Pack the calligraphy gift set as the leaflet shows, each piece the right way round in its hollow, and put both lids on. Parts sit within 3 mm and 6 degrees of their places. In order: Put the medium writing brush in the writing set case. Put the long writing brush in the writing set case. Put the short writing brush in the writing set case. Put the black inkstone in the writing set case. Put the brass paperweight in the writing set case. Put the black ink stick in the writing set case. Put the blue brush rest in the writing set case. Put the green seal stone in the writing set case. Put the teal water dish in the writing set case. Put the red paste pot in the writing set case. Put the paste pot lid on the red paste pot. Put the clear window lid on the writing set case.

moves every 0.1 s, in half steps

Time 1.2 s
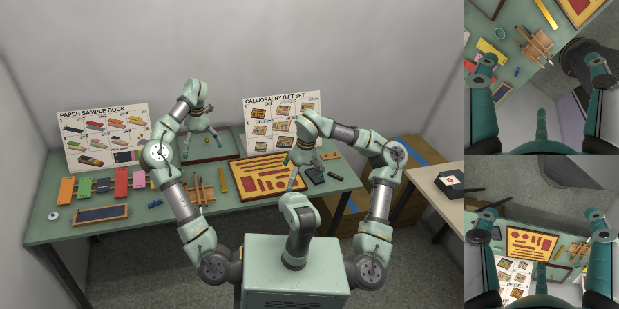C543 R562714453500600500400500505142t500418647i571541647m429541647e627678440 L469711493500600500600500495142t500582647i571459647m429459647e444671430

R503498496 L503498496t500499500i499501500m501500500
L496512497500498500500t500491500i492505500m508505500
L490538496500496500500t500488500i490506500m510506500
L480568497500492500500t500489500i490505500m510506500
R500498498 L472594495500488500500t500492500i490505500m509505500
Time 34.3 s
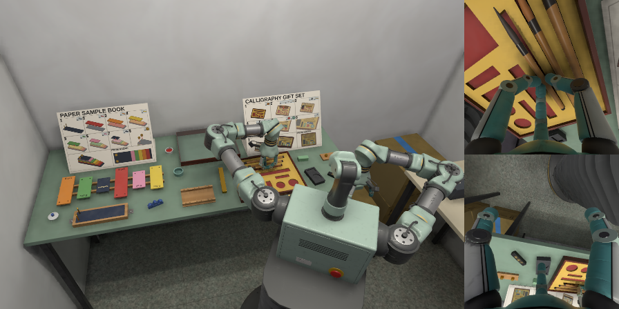C543 R631766478500600500400500506142t500418647i571541647m429541647e696714454 L545785538494600499476500597006t500515646i507494644m493494644e486716507

L504502499
hold
L504498499
hold
hold
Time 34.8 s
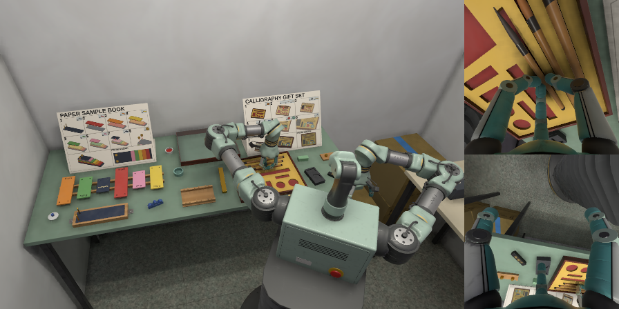C543 R631766478500600500400500506142t500418647i571541647m429541647e696714454 L546786538494600499476500597006t500515646i507494644m493494644e486716508

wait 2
Lt500496498i500502499m501502499
Lt500500499i505499501m495499501
Lt500503500i509497502m491496502
Lt500504501i509496502m491496502
hold
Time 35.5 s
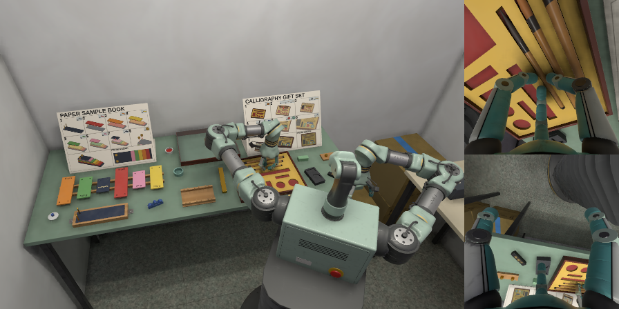C543 R631766478500600500400500506142t500418647i571541647m429541647e696714454 L546786538494600499476500597019t500518646i515491646m486492646e486716508

Lm496498501
Lt500502500m497499501
Lm497499501
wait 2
R500498498500498500500 L503472496500508500500t500504500i504498500m492496501
L507448495498518500500t500513500i511494500m483491501
L521432494498532500500t500520500i518490500m479488500
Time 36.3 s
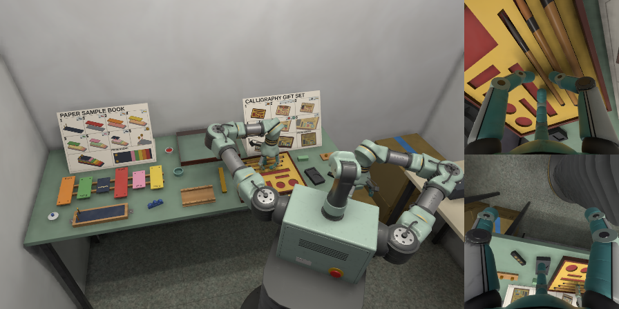C543 R631766479500600500400500505142t500418647i571541647m429541647e696714454 L546782538495600499480500598034t500525647i521488647m477487647e486714508

R501498496 L539436488498542500500t500524500i522487500m479488499
L558450484498548500500t500522500i520488500m483490500
R501498496 L570464482498550498500
L576478481498548498500m495497500
L579488479499548496500
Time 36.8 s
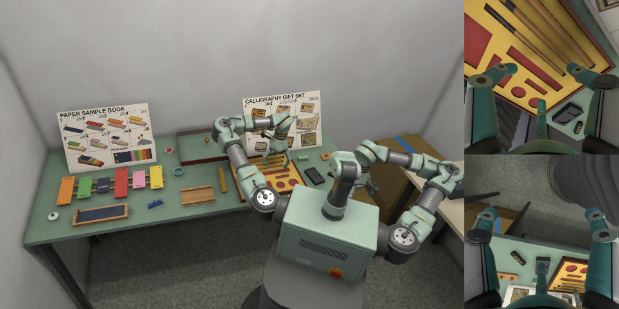C543 R631766478500600500400500505142t500418647i571541647m429541647e696714454 L557773535495600499513502599090t500553647i545474647m454474647e494708511

L581494480499548496500
L581496480499550496500
L581496480499550496500
L581496480499550496500
L581498480501548494500
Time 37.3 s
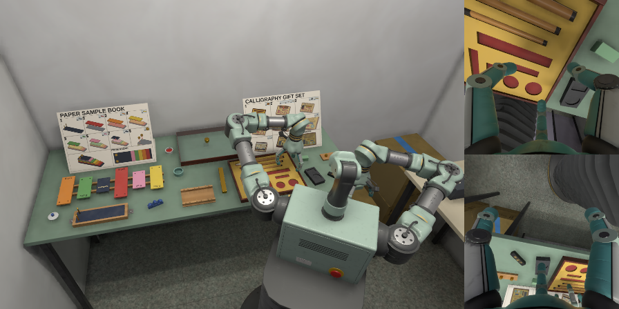C543 R631766478500600500400500505142t500418647i571541647m429541647e696714454 L574772532497600499547502588091t500554647i546473647m454474647e508707515

L581498480501548494500
L579498477501548496500
L579500479500550498500
L579502479500550498500
L576508481500550498500
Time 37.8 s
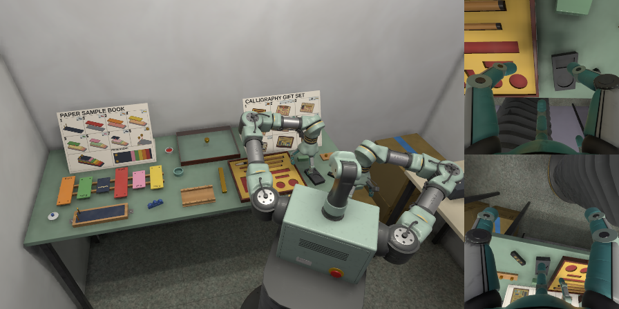C543 R631766478500600500400500505142t500418647i571541647m429541647e696714454 L591773528499600500575500566091t500554647i546473647m454474647e522706518

L568522481500548498500
L555536485500546500500
L534544490500536500500
L517542495500524500500
L505528497500514498500
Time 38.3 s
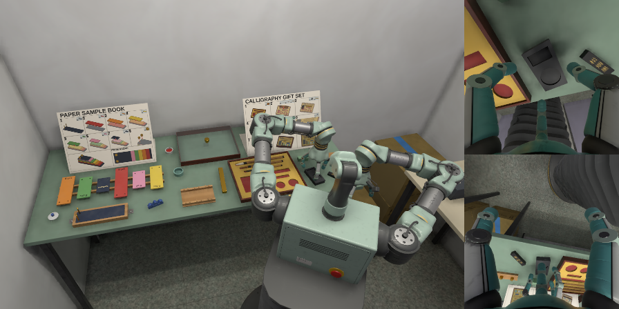C543 R631766478500600500400500505142t500418647i571541647m429541647e696714454 L602779526499600500591501542091t500554647i546473647m454474647e533709519

hold
hold
hold
L498498498
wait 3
L498498500
hold
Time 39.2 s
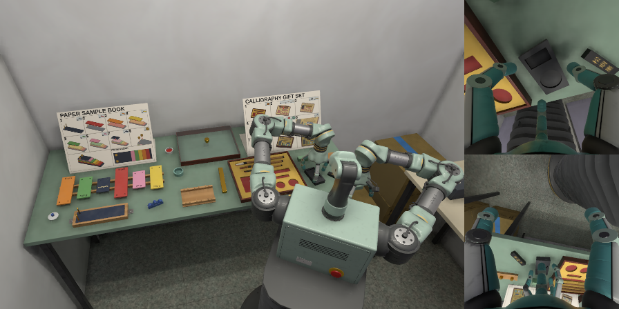C543 R631766478500600500400500505142t500418647i571541647m429541647e696714454 L602782526500600500593500538091t500554647i546473647m454474647e533711519

hold
L496506499
L496514499
L496522499
L498526500
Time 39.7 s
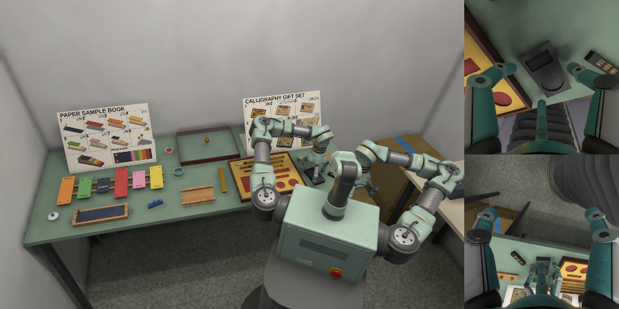C543 R631766478500600500400500505142t500418647i571541647m429541647e696714454 L602785526500600500593500538091t500554647i546473647m454474647e533712519

L500524498
L500520498
hold
L498504498
hold
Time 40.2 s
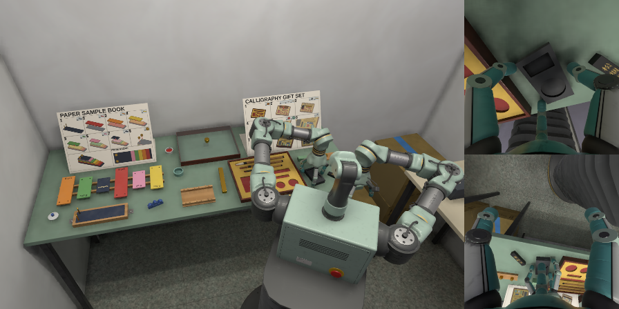C543 R631766478500600500400500505142t500418647i571541647m429541647e696714454 L602788526500600500593500538091t500554647i546473647m454474647e533715520

hold
hold
Lt500496500i496502500m504502500
Lt500488500i490506500m510506500
Lt500488500i490506500m510506500
Lt500499500i499501500m502501500
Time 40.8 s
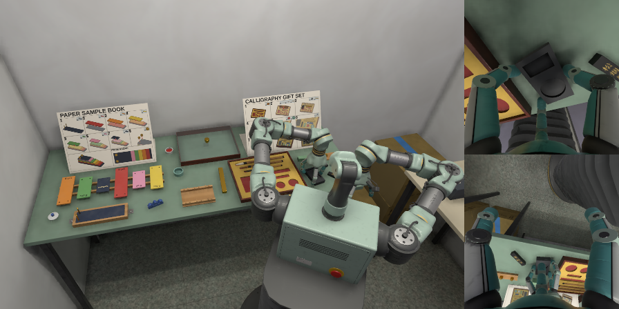C543 R631766478500600500400500505142t500418647i571541647m429541647e696714454 L602788526500600500593500538076t500547647i539477647m461477647e533715520

Lt500498499i497502499m503502499
Lt500493498i492506498m508505498
L498494498t500489498i488508497m512508497
L498470498i491507498m509507498
L492440497500502500500t500484498i490509498m509509498
R498498498 L469416493i493509498m507509498
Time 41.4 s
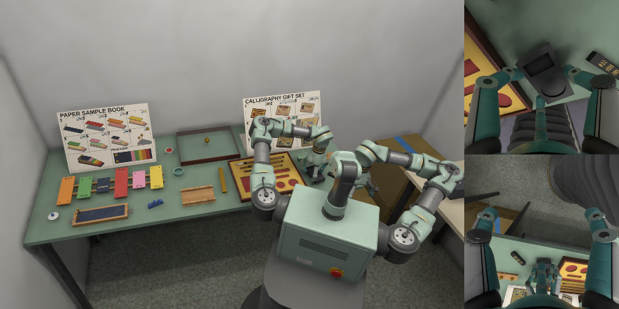C543 R631766478500600500400500505142t500418647i571541647m429541647e696714454 L601783526500600500593500537066t500546646i531479645m468479645e532713519

L439408487500504500500t500485498i494510499m506510499
L406426482500506500500i495511498
L382450479500506500500i496511498m505511498
L366476477500506500500
L360490476500506500500m504511498
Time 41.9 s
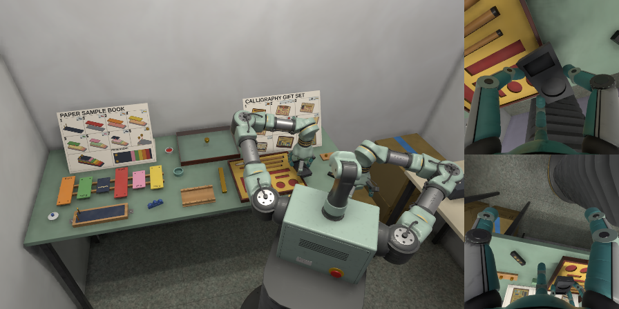C543 R631766478500600500400500505142t500418647i571541647m429541647e696714454 L580772522500600500594500534065t500546647i532480646m468480646e513704516

L358496473500506500500
L360496474500506502500i497511498m503511498
L361496472500506502500
L361496472500506502500
L360496474500506500500i498511498m502511498
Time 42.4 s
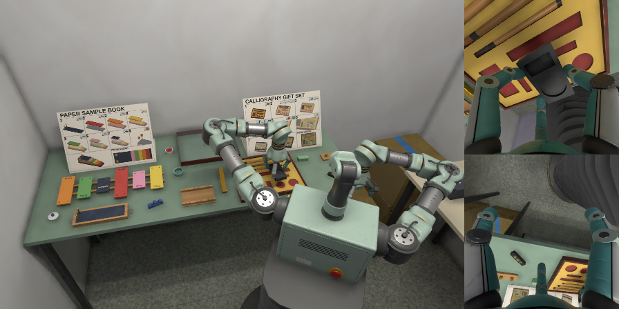C543 R631766478500600500400500505142t500418647i571541647m429541647e696714454 L550772517500600500596500530066t500547647i532480646m468480646e484706505

L362496474500506500500
L366502475500506500500
L375510474500506502500
L396526478500506502500
L422538482
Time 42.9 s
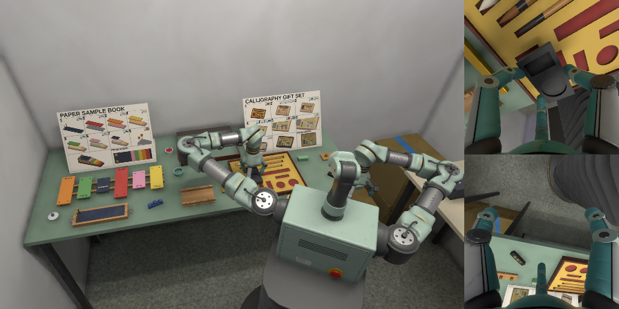C543 R630766478500600500400500505142t500418647i571541647m429541647e696714454 L523775512501600500597499525066t500547647i532481646m468481646e460714485

L455546488500504502500
L479542494
L494528497
L500512498
hold
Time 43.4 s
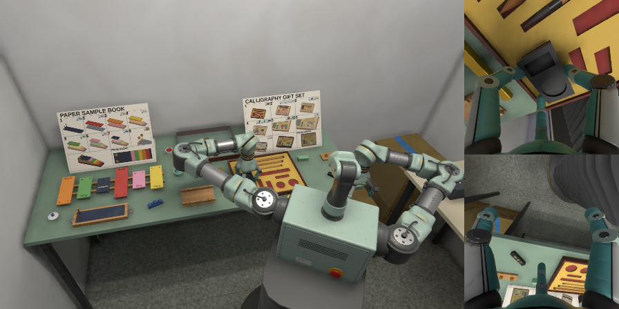C543 R631766478500600500400500505142t500418647i571541647m429541647e696714454 L519782511500600500597500524066t500547647i532481646m468481646e456718481

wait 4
L503494496
hold
hold
L502494498
hold
hold
L500500498
L501504496
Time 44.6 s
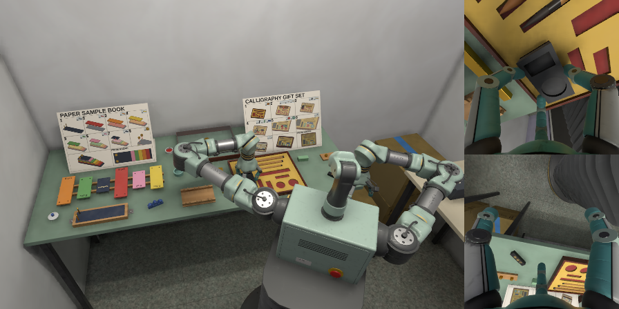C543 R630766478500600500400500505142t500418647i571541647m429541647e696714454 L520782511500600500597500524066t500547647i532481646m468481646e456718481

L499508496
L501510496
L500510498
L500508498
L500504498
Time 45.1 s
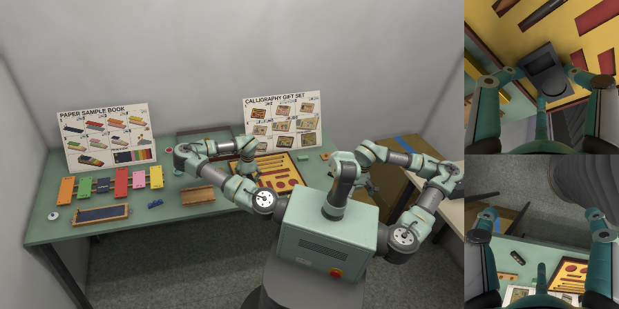C543 R630766478500600500400500505142t500418647i571541647m429541647e696714454 L519785511500600500597500524066t500547647i532481646m468481646e456719481

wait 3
Lt500488498i497506499m501508499
Lt500496500i499503500m500503500
Lt500501500i501500500m499500500
Lt500502500i502499500m498499500
Lt500503500i503499500m497499500
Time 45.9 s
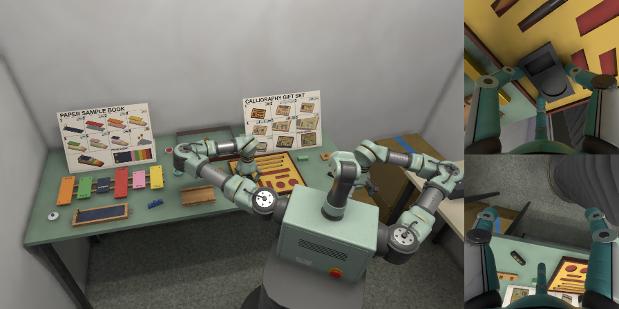C543 R630766478500600500400500505142t500418647i571541647m429541647e696714454 L519785511500600500597500524069t500549647i533479646m467479646e456719481

Lt500504500i504498500m496498500
Li509496500m491496500
Lt500500499i508497500
Lt500496499m495498500
Lt500496500
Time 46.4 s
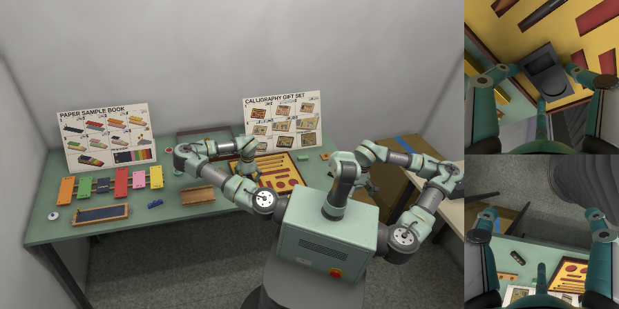C543 R631766478500600500400500505142t500418647i571541647m429541647e696714454 L519785511500600500597500524083t500550646i542475646m458475646e456719481

hold
hold
L500474498i496502500m504502500
R500496498 L496448499500502500500i490506501m510506501
L472430507500504500500i490506501m510506501
L445430515500506500500i490506500m510506500
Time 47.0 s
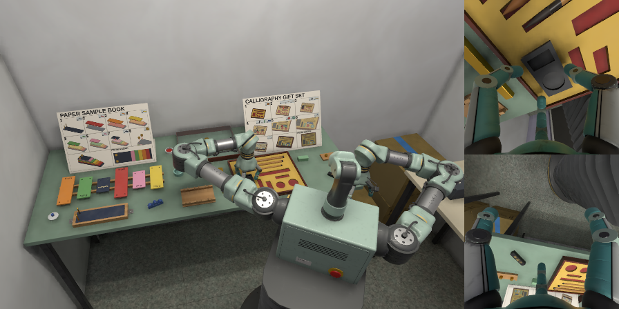C543 R631766478500600500400500505142t500418647i571541647m429541647e696714454 L518779512500600500597500523070t500549647i535480647m465480647e456718480

L415446522500508500500t500495499i498501499m503502499
L396468527500510500500t500489499i494504498m506504498
L387490529500510500500t500494500i497502500m502502500
L392506528500508500500t500489501
L415526522500506502500t500498500i497501500m503502500
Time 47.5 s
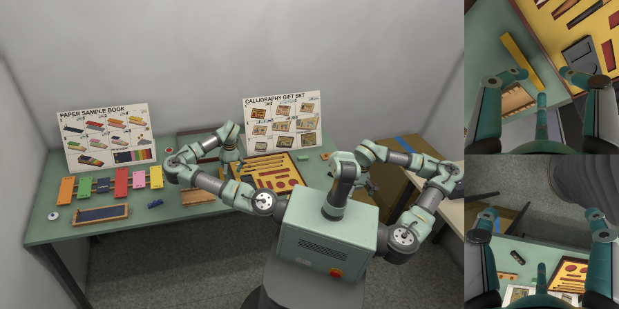C543 R630766478500600500400500505142t500418647i571541647m429541647e696714454 L498773518501600500598499517054t500539647i528484646m472484646e448724468

L441540514500506502500t500493498i491505497m510505497
R503498496 L468546507t500499500i500500501m501500500
L486542502t500495499i497502499m503501499
L496528497t500499501i505498502m495497502
Lt500498501
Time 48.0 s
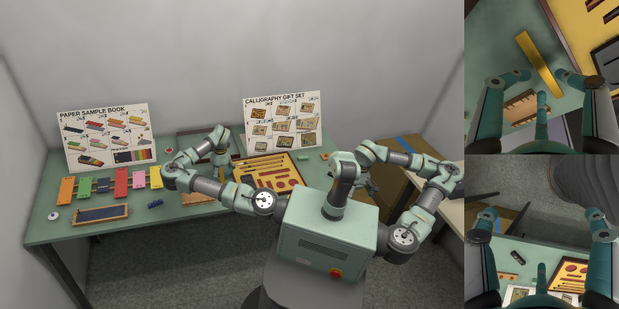C543 R631766478500600500400500505142t500418647i571541647m429541647e696714454 L490782520500600500599500515043t500533646i524486646m476486646e447727464

L503502496m496498501
hold
hold
L500504498
L500512498
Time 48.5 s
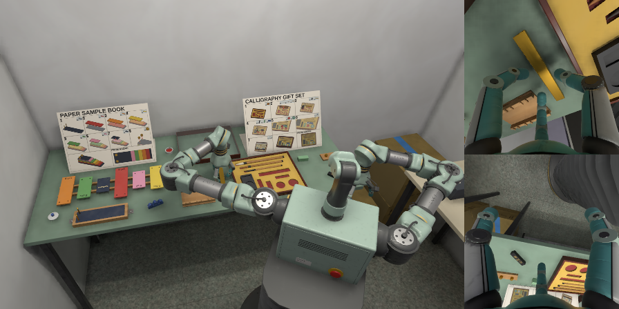C543 R631766478500600500400500505142t500418647i571541647m429541647e696714454 L490783520500600500599500515048t500532647i528484647m472484647e447727464

L500522498
L501526496
L501524496
L500520498
hold
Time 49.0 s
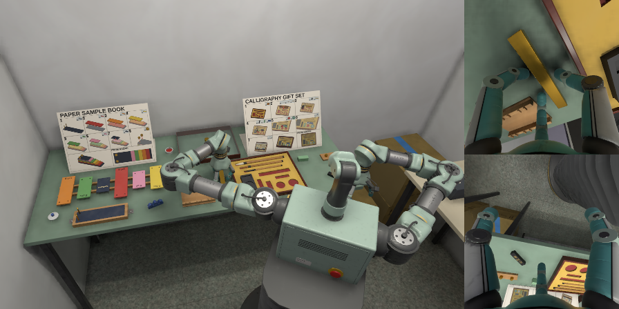C543 R631766478500600500400500505142t500418647i571541647m429541647e696714454 L490789520500600500599500515048t500532647i528484647m472484647e447727464

L502504498
hold
hold
hold
Lt500495500i495502500m504502500
Lt500487500i489506500m511506500
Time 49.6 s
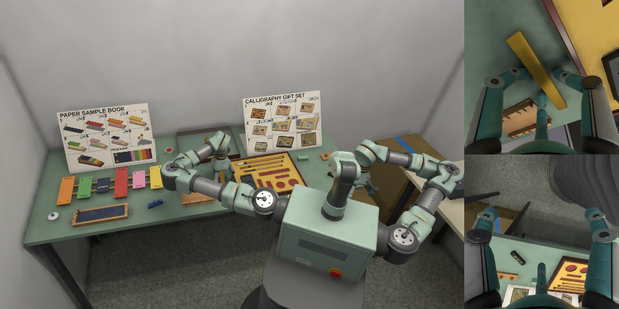C543 R631766478500600500400500505142t500418647i571541647m429541647e696714454 L490789520500600500599500515043t500529647i526485647m474485647e447727464

Lt500487500i489506500
Lt500494500i494503500m506504500
Lt500497499i498501499m501501500
Lt500491496i493506496m507505496
Lt500486493i486510492m513509492
Lt500482492i484512491m516511491
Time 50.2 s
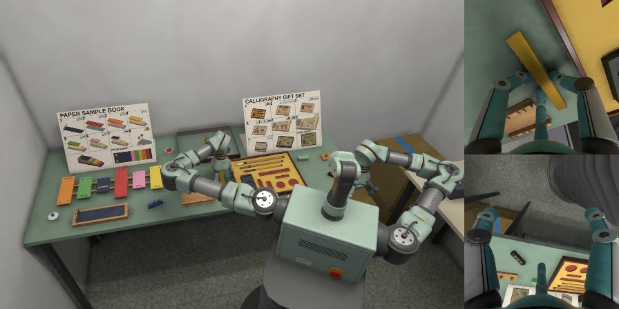C543 R631766478500600500400500505142t500418647i571541647m429541647e696714454 L490789520500600500599500515024t500522647i515489646m485489645e447727464

L500492498i488511492m511511493
L500470498500492500500t500484493i494511495m506510496
L504448499500482500500i491510494m508509495
L514428500500470500500
L528420501500460500500
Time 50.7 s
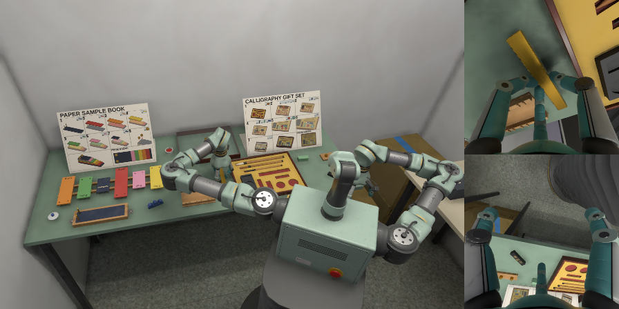C543 R630766478500600500400500505142t500418647i571541647m429541647e696714454 L490783520500600500597500523017t500522647i508490643m491490643e447727464

L544428504500454500500
L558444506500452500500
L570462508500452500500
L576474509500452500500
L580484508500452500500
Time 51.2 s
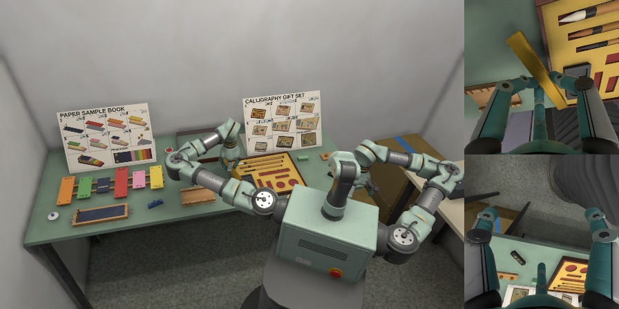C543 R631766478500600500400500505142t500418647i571541647m429541647e696714453 L502773522500600500584500554016t500522647i507490643m492490643e451721473

L582490508500452500500
L582492508502452500500e546466561
L582492508502452500500e547470559
L580492508504452501500
L580494508504452501500
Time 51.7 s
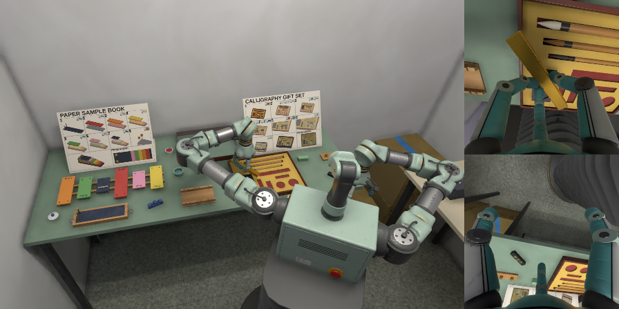C543 R631766478500600500400500505142t500418647i571541647m429541647e696714454 L519773524500600500560500580016t500522647i507490643m492490643e460715486

L580494508504452499500
L580494508504452499500
L580494508504452499500
L582494508504452499500t500483492i495510495m505509495
L582496508504452499500
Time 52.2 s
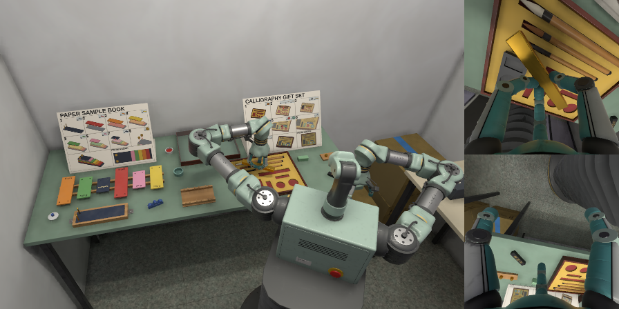C543 R631766478500600500400500505142t500418647i571541647m429541647e696714454 L534773527499600503533498594016t500522647i507490643m492490643e472713497

L582498508504452499500
L580502508504452499500
L576510509503452496500
L568524508503452496500
L556536506503454496500
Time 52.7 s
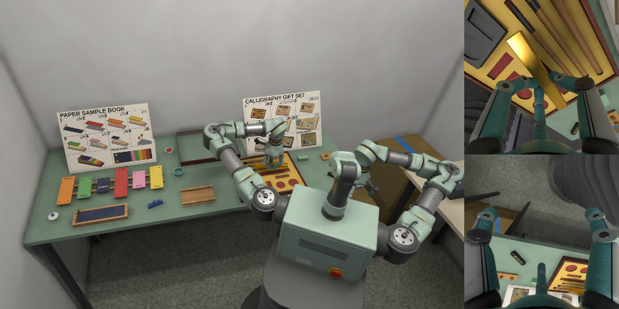C543 R631766478500600500400500505142t500418647i571541647m429541647e696714454 L552775530499600505495495600016t500522647i507490643m492490642e485714507

L535542500500464498500
L516538499500474498500e518520511
L505524497
hold
L501500496502498500500
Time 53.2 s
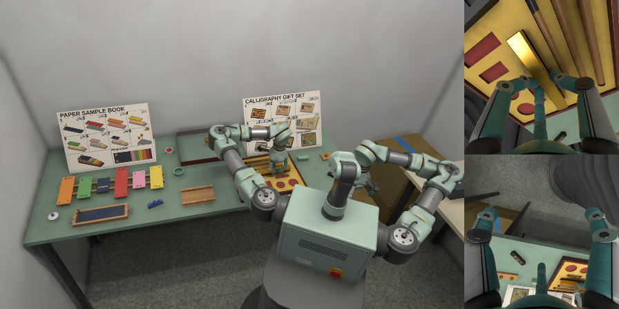C543 R630766478500600500400500505142t500418647i571541647m429541647e696714454 L556783530499600505477495597016t500522647i507490643m492490642e489718509

L500496498
hold
hold
L502494498499500504500
L503494496499500506500
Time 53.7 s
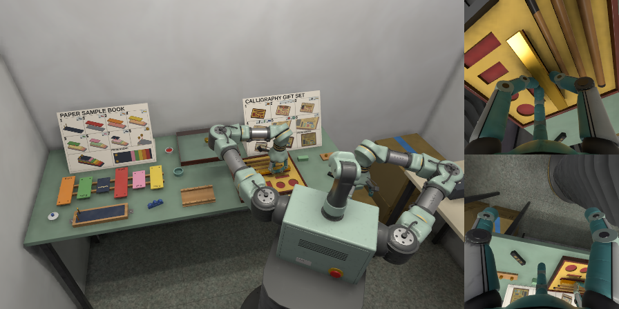C543 R630766478500600500400500505142t500418647i571541647m429541647e696714454 L556783530498600505476495597016t500522647i507490643m492490642e489718510

L501494496498500510500i496511495m504510496
L499496496498500510500
L498500498
L498504498
L498506498
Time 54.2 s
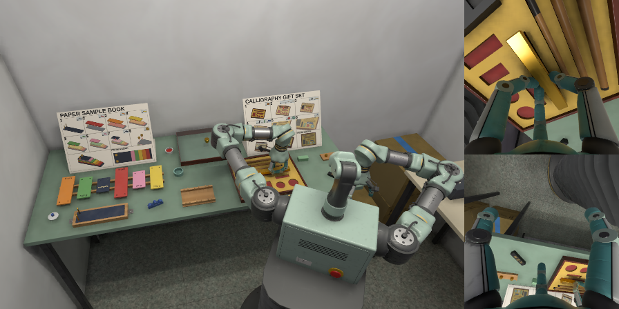C543 R631766478500600500400500505142t500418647i571541647m429541647e696714454 L556784530493600503476495597016t500523647i507490643m492490643e492717511

L500506498
L506502499
L510498500
hold
hold
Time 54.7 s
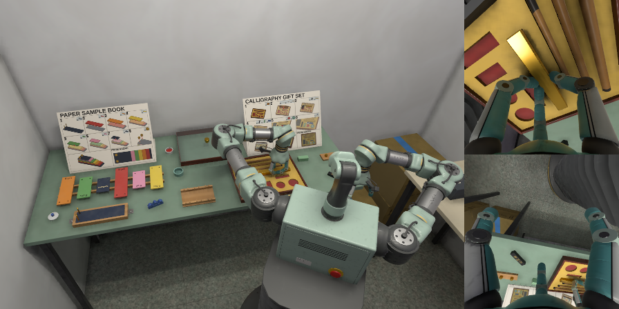C543 R630766478500600500400500505142t500418647i571541647m429541647e696714454 L556785531493600503476495597016t500523647i507490643m492490642e493718511

hold
L503496496t500491496i497505498m502505498
Lt500499500i499500500m501500500
Lt500501500i501499500m499499500
Lt500502500i503499500m497499500
Lt500504499i504499500m496499500
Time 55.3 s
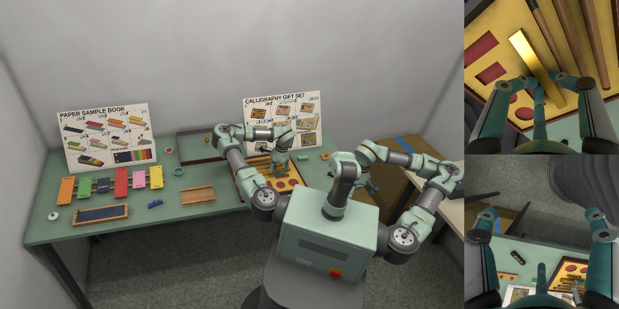C543 R631766478500600500400500505142t500418647i571541647m429541647e696714454 L557785531493600504476495597020t500525648i509489643m491489643e493718511

L500498498t500505499i508497501m492498501
Lt500502500i510498503m490498503
Li510498503m490498503
L500482498500502500500t500498499i507499502
L503456496500508500500t500499499i504500501m496499501
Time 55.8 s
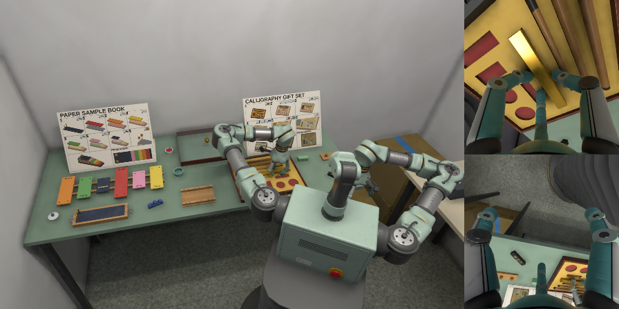C543 R631766478500600500400500505142t500418647i571541647m429541647e696714454 L557784531493600504477495597036t500527647i521486646m479487646e493718511

L523434496498516500500i503500501m497500501
L558426494498526502500
L595440492496536501500
L622460489496540497500
L636480489495542495500
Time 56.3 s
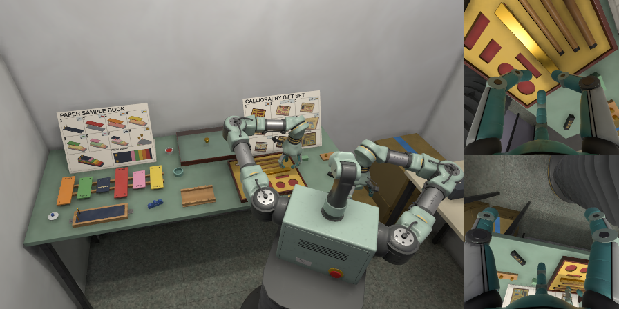C543 R631766478500600500400500505142t500418647i571541647m429541647e696714454 L573773530494600503499497600038t500527646i523487647m477487646e504710515

L640490488493542493500
L640496488495544493500
L640496488495544491500
L642498486497544493500
L642498486499542496500
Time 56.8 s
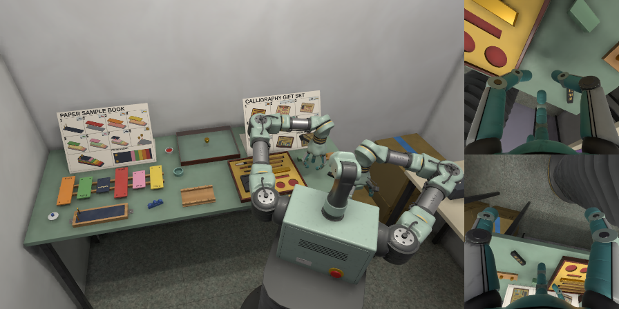C543 R631766478500600500400500505142t500418647i571541647m429541647e696714454 L603772528499600500530501595038t500527646i523487647m477487646e530710519

L640500488500542498500
L636506487500540498500
L617518490500538498500
L591534491500534498500
R498498498 L558544494502526498500
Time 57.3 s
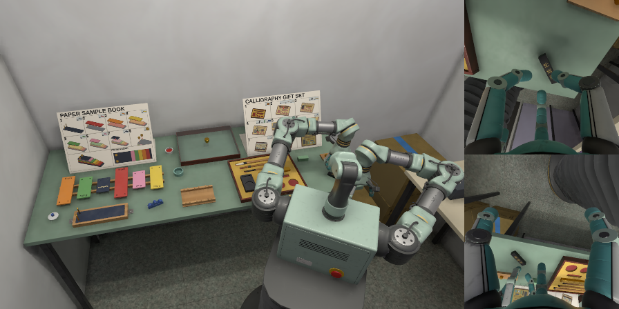C543 R631766478500600500400500505142t500418647i571541647m429541647e696714454 L628776527499600499555501583038t500527646i523487647m477487646e557711515

L529548495502518498500
L509538497
L500522498
hold
hold
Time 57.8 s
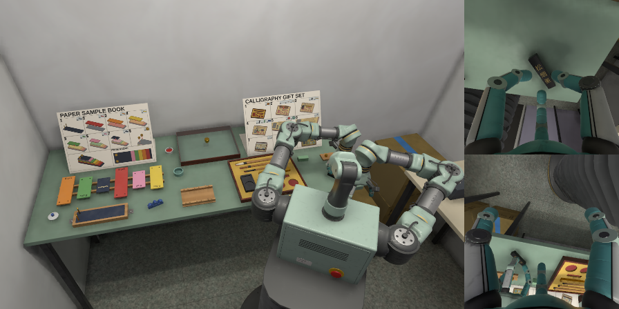C543 R631766478500600500400500505142t500418647i571541647m429541647e696714454 L631783526500600500560500580038t500527646i523487647m477487646e561716514

hold
hold
hold
R496498499 L496498499
L494498499
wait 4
L498504498t500503500i503498500m497498500
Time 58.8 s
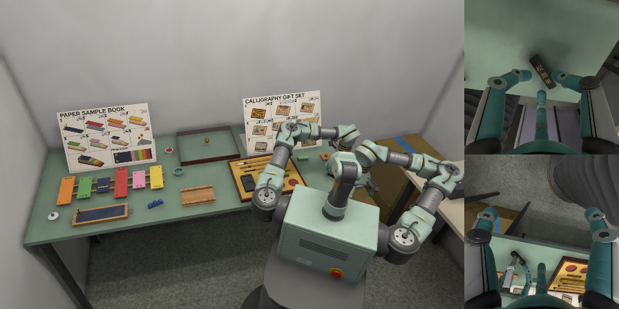C543 R631766478500600500400500505142t500418647i571541647m429541647e696714454 L630783527500600500560500580038t500527646i523487647m477487646e561716515

L498512498
L496522497
L496526497
L496526497i501500500
L498520498
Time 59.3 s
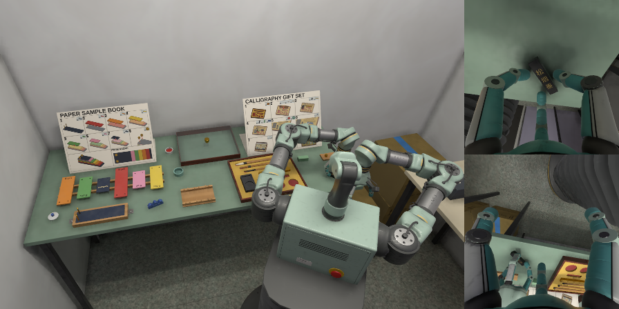C543 R631766478500600500400500505142t500418647i571541647m429541647e696714454 L630787527500600500560500580044t500530646i526485647m474485646e561719515

hold
L498504498
hold
hold
hold
Lt500496500i496502500m503502500
